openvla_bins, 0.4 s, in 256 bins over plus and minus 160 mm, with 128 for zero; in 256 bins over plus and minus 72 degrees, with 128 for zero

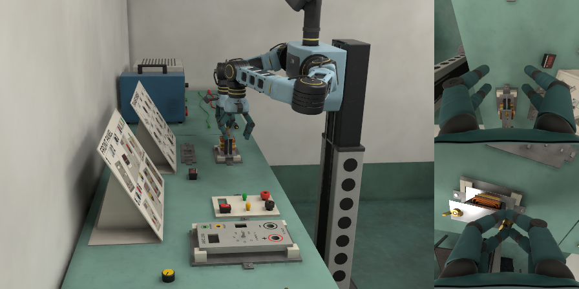R 31 -75 1901, -1 95 32, -34 -30 89, 0, tips 19 -6 131, 19 5 131, -19 9 130, -19 -2 128. L 64 -34 1627, -1 95 31, -100 2 -9, 55, tips 19 36 131, 19 -35 131, -19 -35 131, -19 36 131. Base. Camera 635, 1 -95 -31

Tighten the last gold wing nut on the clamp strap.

128 128 128 128 132 130 0 128 128 128 128 128 128 128 128 128 128 128 128 128 128 128 128 128 128 128 128 128 128 128 128 128 128 128 128 128 128 128 128 128 128
